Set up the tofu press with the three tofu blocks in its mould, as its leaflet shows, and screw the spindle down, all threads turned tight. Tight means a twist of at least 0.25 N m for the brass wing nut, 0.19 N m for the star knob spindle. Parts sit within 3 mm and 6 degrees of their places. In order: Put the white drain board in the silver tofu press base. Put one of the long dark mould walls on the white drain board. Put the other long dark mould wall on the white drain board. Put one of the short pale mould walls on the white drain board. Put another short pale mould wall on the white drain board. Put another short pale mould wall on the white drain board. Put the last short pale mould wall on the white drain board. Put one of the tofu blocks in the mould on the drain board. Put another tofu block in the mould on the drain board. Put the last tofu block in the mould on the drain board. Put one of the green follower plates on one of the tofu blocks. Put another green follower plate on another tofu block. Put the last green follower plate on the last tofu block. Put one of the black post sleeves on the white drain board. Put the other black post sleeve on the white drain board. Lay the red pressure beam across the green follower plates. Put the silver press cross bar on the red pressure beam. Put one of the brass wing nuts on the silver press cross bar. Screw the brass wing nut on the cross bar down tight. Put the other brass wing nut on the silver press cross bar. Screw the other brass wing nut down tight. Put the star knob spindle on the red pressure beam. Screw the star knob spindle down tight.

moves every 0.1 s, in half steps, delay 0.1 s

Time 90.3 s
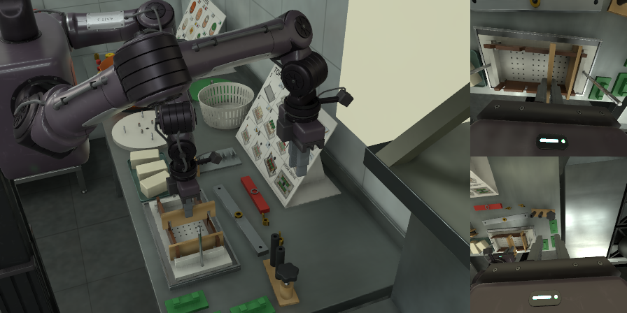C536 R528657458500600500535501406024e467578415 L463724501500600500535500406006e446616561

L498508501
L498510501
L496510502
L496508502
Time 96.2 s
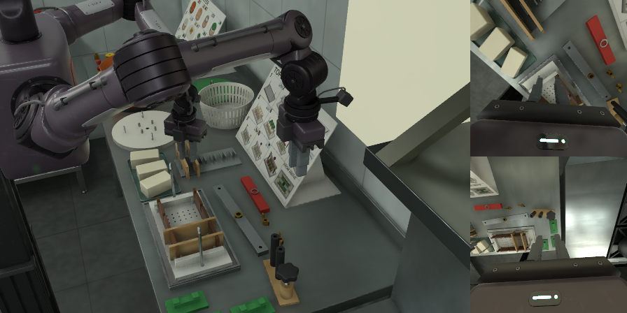C536 R528656458500600500535501406024e467578415 L461713554500600500596500470023e417614609

L493528600500452500500e446510539
L492540595500454500500
L493548592502454499500
L492552586502456499500
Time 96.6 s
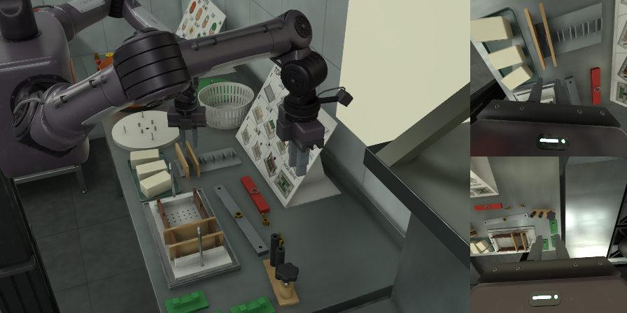C536 R528656458500600500535501406024e467577415 L460721576500600500600500507023e406618617

L494550574502464499500
L496544555500474500500
L497534531500486500500
L497522511502494499500
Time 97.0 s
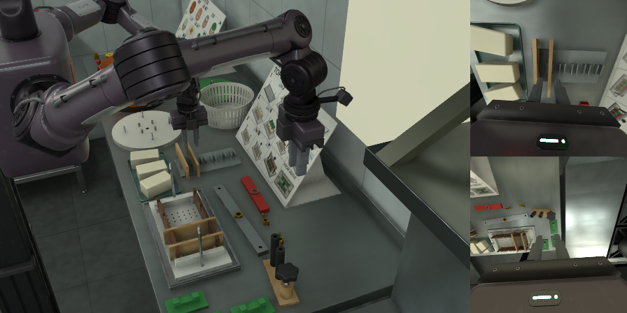C536 R528656458500600500535500406024e467577415 L459731591500600500595500532023e402623618

L498510501
L497502499500500500500
hold
hold
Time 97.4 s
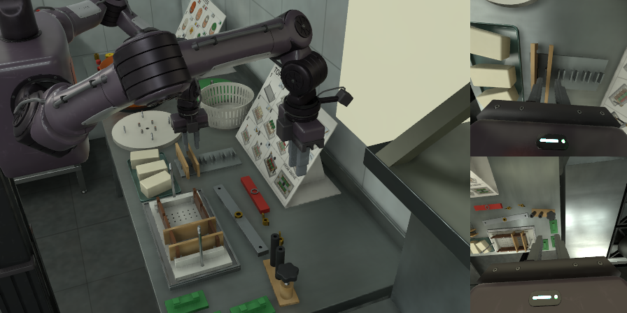C536 R528656458500600500535500406024e467577415 L459734592500600500594500533023e402624618

hold
hold
L498498496
L500498496
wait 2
